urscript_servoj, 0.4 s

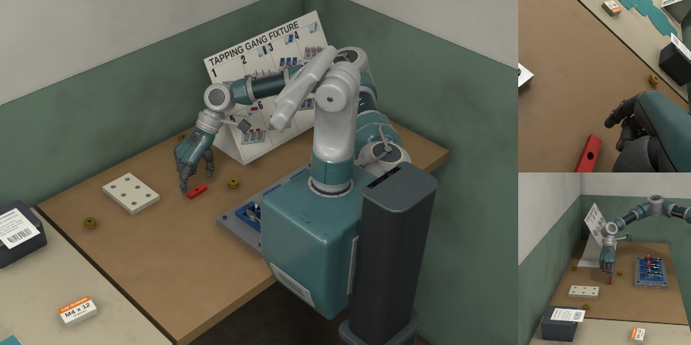R joints 97 41 -112 87 132 -52 -67, 547 -70 41, 1 2 -100, -6 100 1, 47, tips 15 4 124, 15 89 126, 6 44 74, -10 40 66, -22 39 59. Torso joints 598. Base. Camera -565 743 1159, 57 -53 -62, -68 -73 0
servoj([1.6977, 0.7113, -1.9507, 1.5133, 2.3091, -0.9128, -1.1681])
rq_move(129)
set_thumb([0.015, 0.004, 0.124])
set_index([0.015, 0.089, 0.126])
set_middle([0.006, 0.044, 0.074])
set_ring([-0.010, 0.040, 0.066])
set_little([-0.022, 0.039, 0.059])
set_torso([0.598])
set_base([0.000, 0.000, 0.0000])

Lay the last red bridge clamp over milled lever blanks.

servoj([1.6782, 0.7080, -1.9479, 1.5045, 2.3024, -0.9034, -1.1784])
rq_move(128)
set_index([0.015, 0.090, 0.126])
set_base([0.000, 0.000, -0.0003])
